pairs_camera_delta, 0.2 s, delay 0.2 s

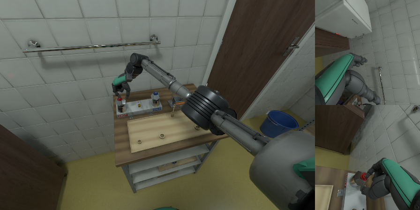R -183 -48 644, -2 72 69, -99 -12 10, 15, tips 15 26 124, 15 68 126, 6 43 74, -10 40 66, -21 39 60. L -511 82 53, 26 -78 57, 87 -7 -49, 96, tips 15 12 123, 21 -106 124, 4 -106 125, -13 -107 122, -28 -104 102. Base. Head -16 38. Camera 550, 3 -73 -69

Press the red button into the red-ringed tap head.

R: position x=+0 y=+14 z=+14 grip=+1 thumb thumb_x=+0 thumb_y=+0 thumb_z=+0 index index_x=+0 index_y=+0 index_z=+0 middle middle_x=+0 middle_y=+0 middle_z=+0 ring ring_x=+0 ring_y=+0 ring_z=-1 little little_x=+0 little_y=+0 little_z=+0 | L: position x=+0 y=+0 z=+0 | base forward=+0 left=+0 turn_left=+0.0 | head pan=+0.1 tilt=+0.0
